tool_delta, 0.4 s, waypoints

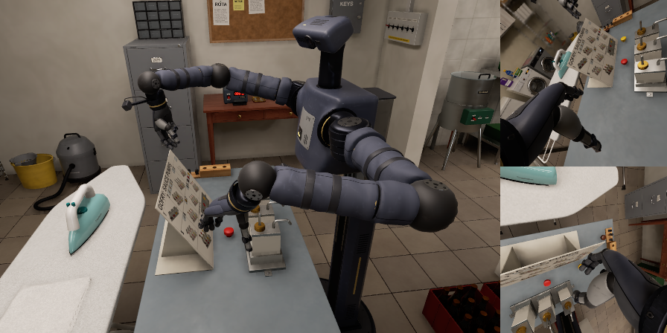R -280 455 1073, 57 76 -30, -46 60 66, 42, tips 15 18 124, 24 75 125, 6 75 125, -10 40 66, -21 39 59. L -55 495 609, 0 100 0, 70 0 -71, 96, tips 15 12 123, 21 -106 124, 4 -106 125, -13 -107 122, -28 -104 102. Base. Camera 807, -1 46 89, 100 2 0

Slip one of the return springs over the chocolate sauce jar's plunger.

R478535470515488446499t500500500i500499500r500500500l500500499 L500500500 B500500500
